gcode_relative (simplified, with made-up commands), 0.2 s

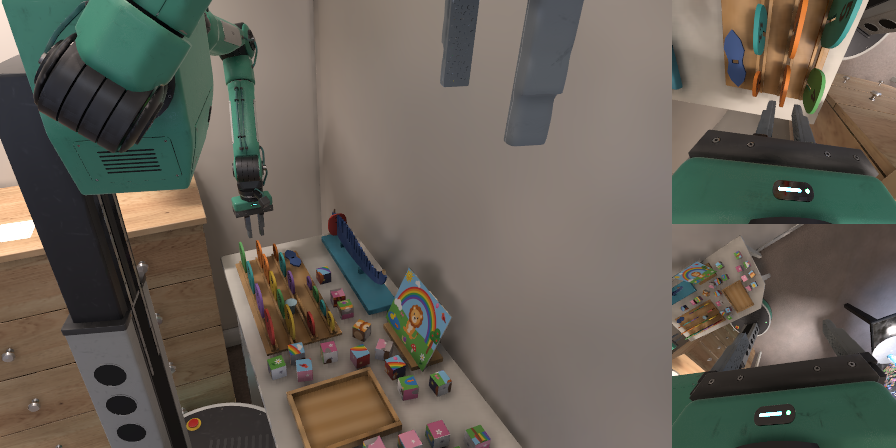R 420 -550 800, 0 0 -100, 0 -100 0, 110. L 170 404 123, 0 0 -100, -96 -29 0, 25. Base. Camera 292 -847 889, 8 85 -52, 99 -11 -2

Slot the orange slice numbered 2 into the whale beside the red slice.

T2 G91 G1 X-0.8 Y-0.5 Z-4.2 A0.0 B-0.1 C-0.7 S24.7
